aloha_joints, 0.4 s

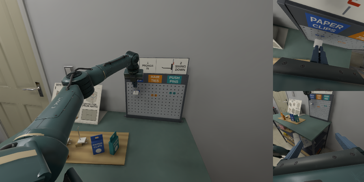R joints -4 47 32 119 -66 79 -60, 388 -293 250, 44 85 -28, 89 -38 26, 110. L joints 110 48 -97 50 80 -79 32, 636 510 304, 42 24 -87, 51 -86 0, 3. Torso joints 403. Base. Head 39 21. Camera 101 59 530, 72 59 -36, 64 -77 0
[1.918, 0.845, -1.699, 0.879, 1.399, -1.387, 0.556, 0.03, -0.070, 0.815, 0.565, 2.074, -1.150, 1.371, -1.047, 1.00, 0.403, 0.000, 0.000, 0.000, 0.688, 0.364]

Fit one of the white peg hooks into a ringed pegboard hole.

[1.906, 0.805, -1.692, 0.795, 1.402, -1.371, 0.514, 0.00, -0.070, 0.815, 0.565, 2.074, -1.150, 1.371, -1.047, 1.00, 0.403, 0.000, 0.000, 0.000, 0.688, 0.364]
